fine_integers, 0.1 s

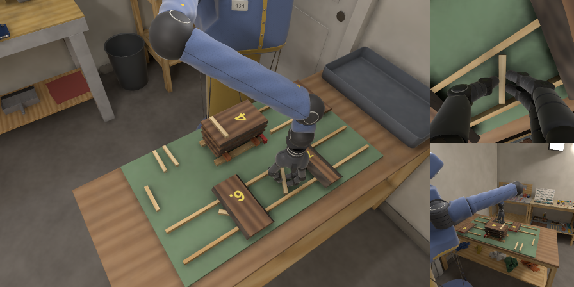R 784 22 34, 0 -1 -100, 18 98 -1, 12, tips 0 -18 176, 15 16 178, -15 17 178. Base. Camera 1326 -326 1032, -59 9 -80, 14 99 1
78368,2217,3414,2814,31264,-105,1179,0,-1774,17643,1517,1573,17801,-1517,1736,17796,0,0,0

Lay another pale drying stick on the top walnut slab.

78476,2124,3579,2810,31249,-140,0,0,-1374,17543,1517,1273,17701,-1517,1390,17776,-2,-1,1
